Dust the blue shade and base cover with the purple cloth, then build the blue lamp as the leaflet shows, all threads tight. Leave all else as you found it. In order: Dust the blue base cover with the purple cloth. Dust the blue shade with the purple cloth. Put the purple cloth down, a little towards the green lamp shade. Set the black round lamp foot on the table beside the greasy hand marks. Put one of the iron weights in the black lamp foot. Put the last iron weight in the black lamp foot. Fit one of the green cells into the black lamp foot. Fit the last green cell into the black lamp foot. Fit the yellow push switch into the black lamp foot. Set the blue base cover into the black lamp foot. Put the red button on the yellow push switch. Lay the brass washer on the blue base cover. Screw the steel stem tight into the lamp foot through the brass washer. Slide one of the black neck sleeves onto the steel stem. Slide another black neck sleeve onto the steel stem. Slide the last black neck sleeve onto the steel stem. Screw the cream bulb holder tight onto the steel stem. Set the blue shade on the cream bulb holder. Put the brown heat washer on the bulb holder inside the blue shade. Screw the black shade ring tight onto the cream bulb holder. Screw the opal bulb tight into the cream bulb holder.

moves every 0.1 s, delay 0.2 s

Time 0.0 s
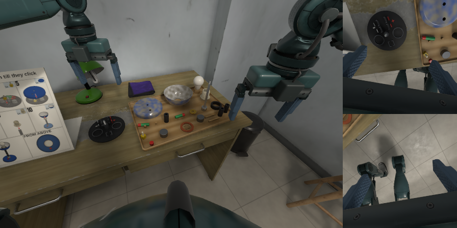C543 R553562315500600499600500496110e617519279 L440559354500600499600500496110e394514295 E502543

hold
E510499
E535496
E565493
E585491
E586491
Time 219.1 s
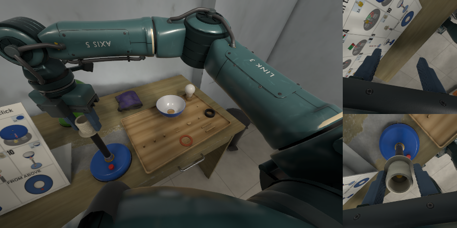C545 R441574312500600500600500506048e514522326 L383555282500600500580500440064e367528213 E478545

R500500500500443499500
R500500500500444499500
R500500500500447500500
R500500500500467500500
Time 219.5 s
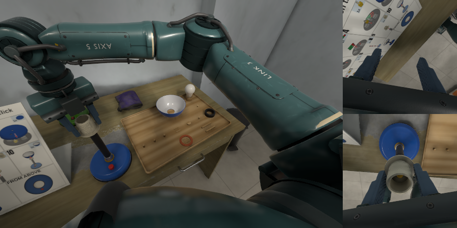C545 R441574312500600500559500581048e514524327 L383555282500600500580500440064e367528213 E478545

R500500500500489500460
R500500500500499500460
R500500500500501500460
R500500500500500500490
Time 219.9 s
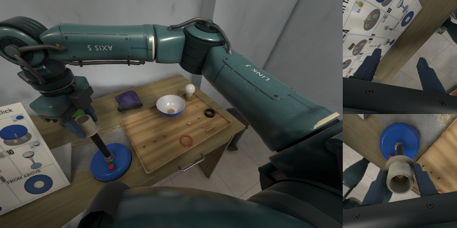C545 R441574312500600500512500599043e514526327 L383555282500600500580500440064e367528213 E478545

R500500499500500500490
R500500499500500500490
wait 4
R500500499500524500500
R500500499500549500500
R500500499500557500500
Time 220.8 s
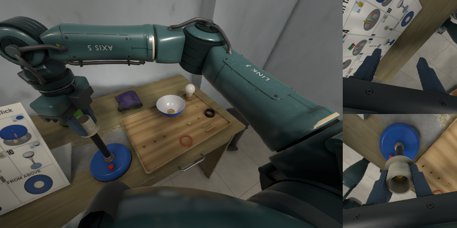C545 R441574312500600500512500599037e514526327 L383555282500600500580500440064e367528213 E478545

R500500500500557500500
R500500500500557500500e500491498
R500500500500557500500
R500500500500557501500
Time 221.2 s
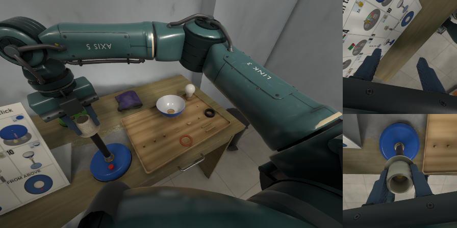C545 R441574312500600500580500560037e514524327 L383555282500600500580500440064e367528213 E478545

R500500500501557501500
R500500500501557501500
R500500500501557501500
R500500500501557500500
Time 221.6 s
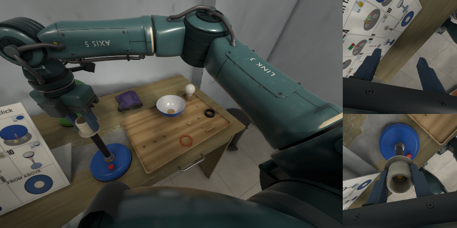C545 R441574312501600500597499477037e514521326 L383555282500600500580500440064e367528213 E478545

R500500500501557500500
R500500500501557500500e501488496
R500500500501557500500
R501500500501557500500
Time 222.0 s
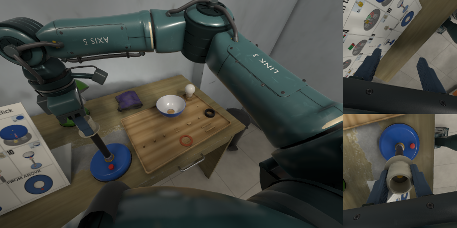C545 R441574312501600499546499411037e514518325 L383555282500600500580500440064e367528213 E478545

R501500500501557500500
R500500500501557500500
R500500500501557500500
R501500500501557500500
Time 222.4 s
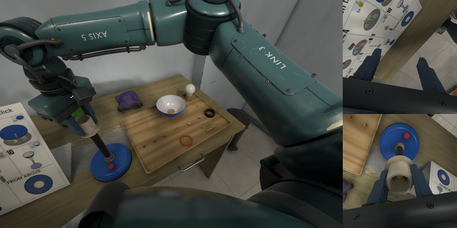C545 R441574312500600499461499408037e515513323 L383555282500600500580500440064e367528213 E478545

R501500500501557499500
R500500499501557499500
R501500499501557499500e497484490
R500500499501558499500
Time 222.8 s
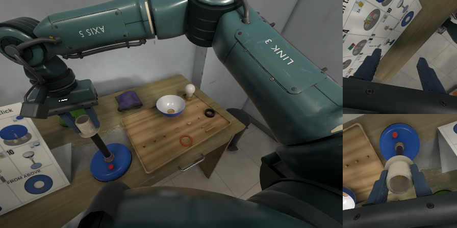C545 R441574312500600499404499471037e515509321 L383555282500600500580500440064e367528213 E478545

R500500499501557499500
R500501500500557499500
R500501500500553499510
R500500499500533499500
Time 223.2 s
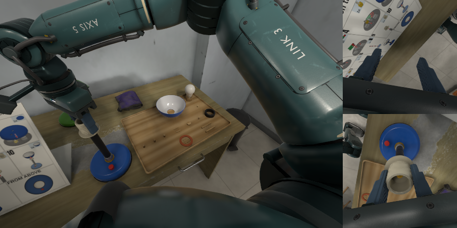C545 R441575312500600500416500555037e514503317 L383556282500600500580500440064e367529213 E478545

hold
hold
R500500500500500499500
hold
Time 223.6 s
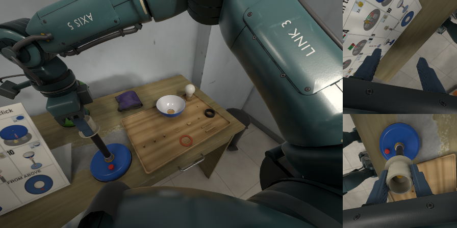C545 R441575312500600500454500589037e513500315 L383556282500600500580500440064e367529213 E478545

R500500500
hold
hold
hold
R500500500500475500500
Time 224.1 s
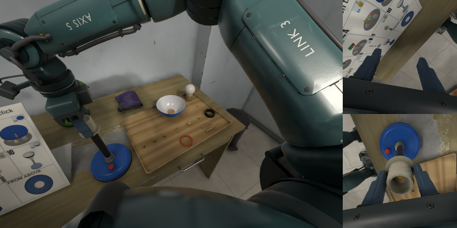C545 R441575312501600500454500589047e513500315 L383556282500600500580500440064e367529213 E478545

R500500500500451500500
R500500501500443500500
R500500501500444500500
R500500500500443500500
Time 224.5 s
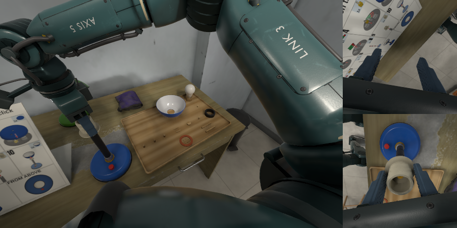C545 R441575312500600500418500558047e513502317 L383556282500600500580500440064e367529213 E478545

R500500500500443500500
R500500500501443500500
R500500500501443500500
R500501500500443499500
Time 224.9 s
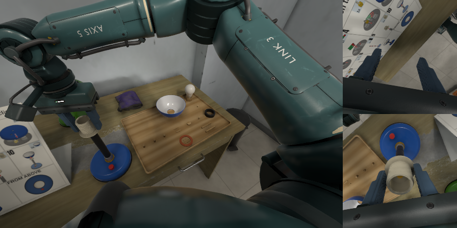C545 R441575312500600500403500474047e514508321 L383556282500600500580500440064e367529213 E478545

R500501500500443499500e501509504
R500500500500443500500
R500500500500443500500
R500500500500443499500
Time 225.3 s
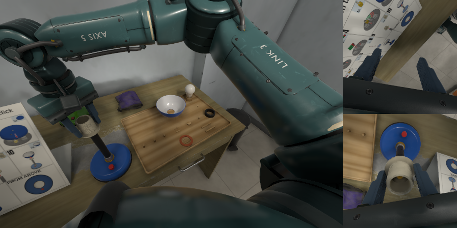C545 R441575312500600500457500410047e515513323 L383555282500600500580500440064e367528213 E478545

R500500500500442499500
R500500500500443500500
R500500500500443500500
R500500500501443499500
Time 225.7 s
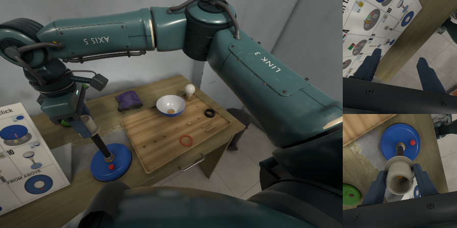C545 R441575312500600500543500409047e515517325 L383555282500600500580500440064e367528213 E478545

R500500500500442499500e499505501
R500500500500442499500
R500500500500444500500
R500500500500443500500
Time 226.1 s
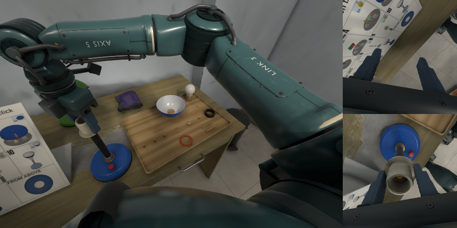C545 R441575312500600500597500475047e514521326 L383555282500600500580500440064e367528213 E478545

R500500500500443499500
R500500499500443499500
R500500500500443500500
R500500500500443500500
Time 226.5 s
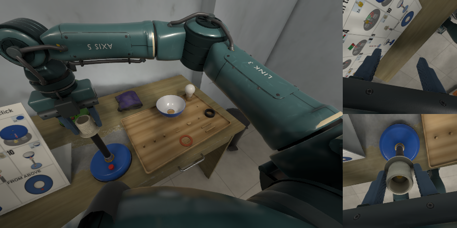C545 R441575312500600500581500558047e514524327 L383555282500600500580500440064e367528213 E478545

R500501500500447499500
R500500500501467499500
R500500500500489500460
R500500500500498500460
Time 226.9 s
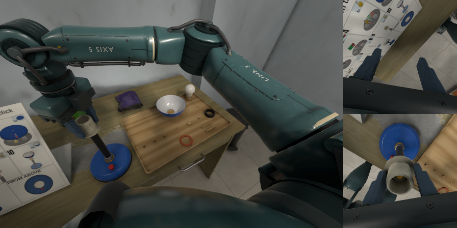C545 R441575312500600500515500599047e514527327 L383555282500600500580500440064e367528213 E478545

R500500500500500500460
R500500500500501500490
R500500500500501500490
R500500500500500500490
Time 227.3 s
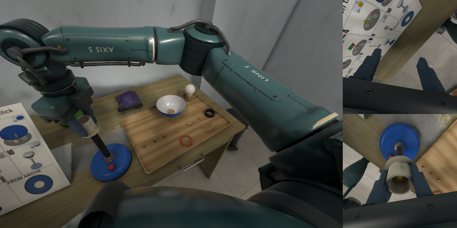C545 R441575312500600500511500599037e514527327 L383555282500600500580500440064e367528213 E478545

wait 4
R500500500500524500500
R500500500500549500500e502492499
R500500500500556501500
R500500500500556501500
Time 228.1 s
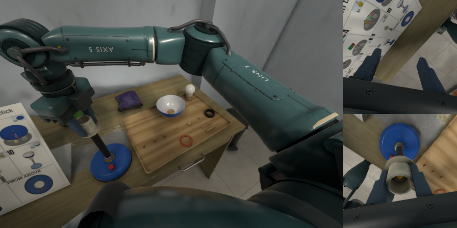C545 R441575312500600500526500596037e514527327 L383555282500600500580500440064e367528213 E478545

R500500500500557501500
R500500500500557501500
R500500500501557501500
R500500500501557501500
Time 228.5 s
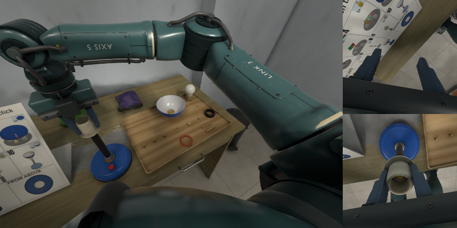C545 R441575312500600500591500542037e514523326 L383556282500600500580500440064e367529213 E478545

R500500501501557501500
R500500501501558501500
R500500501501557501500
R500500501501557501500e502488497
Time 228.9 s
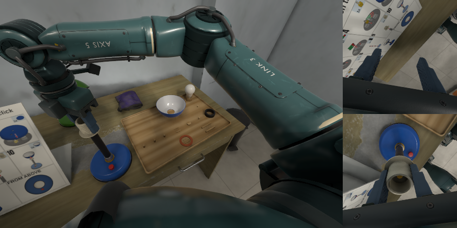C545 R441575312501600500591499458037e514521326 L383556282500600500580500440064e367529213 E478545

R500500501501558501500
R500500500501557501500
R500500500501556501500
R500500501501557501500
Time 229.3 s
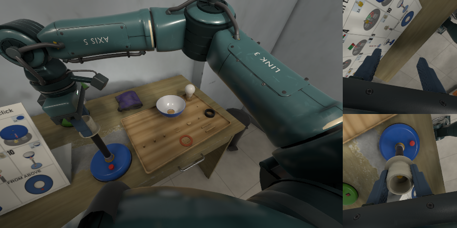C545 R441575312500600499525499403037e514517325 L383556282500600500580500440064e367529213 E478545

R500500501501557501500
R500500500502557500500
R500500500501557500500
R501500500501557500500
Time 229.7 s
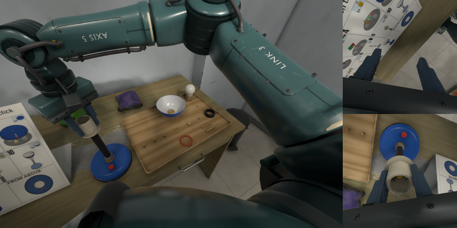C545 R441575312500600499442499419037e515513323 L383556282500600500580500440064e367529213 E478545

R501500500501556500500e499484491
R500500500501557500500
R500500500501557500500
R500500500501557500500
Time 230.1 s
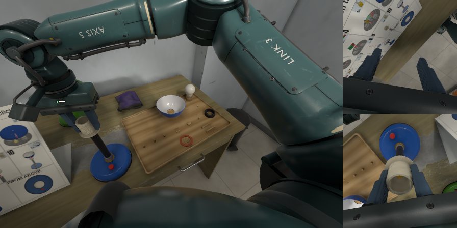C545 R441575312500600499400500492037e515508321 L383556282500600500580500440064e367528213 E478545

R500500500501557500500
R500500500501554500510
R500500500501533500500
R500500500501511500500
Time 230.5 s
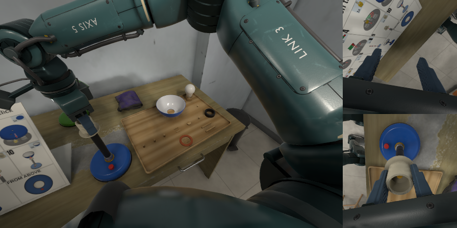C545 R441575312500600500430500571037e514502317 L383555282500600500580500440064e367528213 E478545

hold
hold
hold
R500500500500475500500
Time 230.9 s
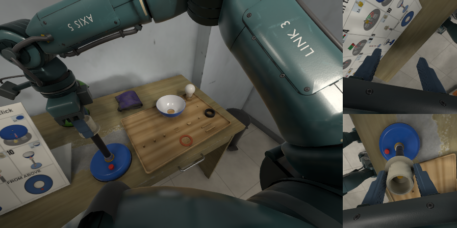C545 R441575312500600500454500589047e513500315 L383555282500600500580500440064e367528213 E478545

R500500500500451499500
R500500501500444499500
R500500500500443500500
R500500500500443500500
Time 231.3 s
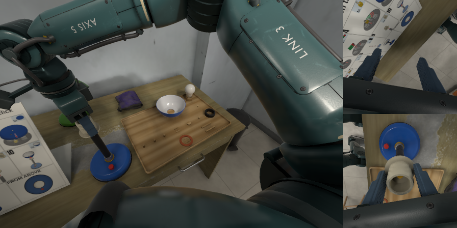C545 R441575312500600500418500558047e514502317 L383555282500600500580500440064e367528213 E478545

R500500500500443499500
R500500500500442499500
R500500500500443500500
R500500500500443500500
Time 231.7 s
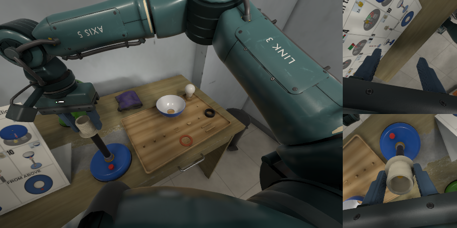C545 R441575312500600500403500474047e514508321 L383555282500600500580500440064e367528213 E478545

R500500500500443499500
R500500500500443500500e500507503
R500500500500442500500
R500500500500442500500
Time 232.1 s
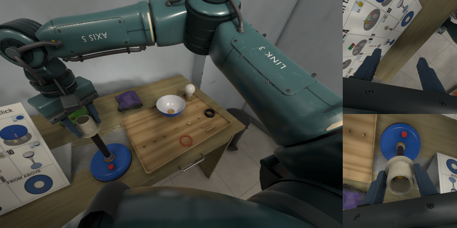C545 R441575312500600500458500409047e515514324 L383555282500600500580500440064e367528213 E478545

R500501500500443499500
R500500500500442499500
R500500500500443500500
R500500500500444500500
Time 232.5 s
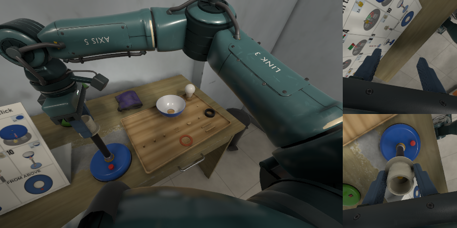C545 R441575312500600500543500410047e515517325 L383555282500600500580500440064e367528213 E478545

R500500500500443500500
R500500500500443500500
R500500500500443499500
R500500500500443499500e498503500
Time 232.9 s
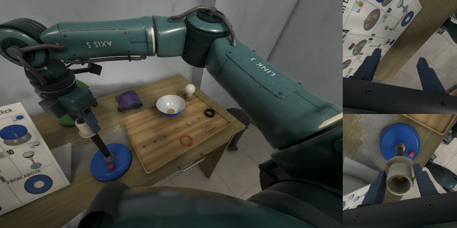C545 R441575312500600500597500475047e515521326 L383555282500600500580500440064e367528214 E478545

R500500499500443500500
R500500500500443500500
R500501501500443500500
R500500500500442500500
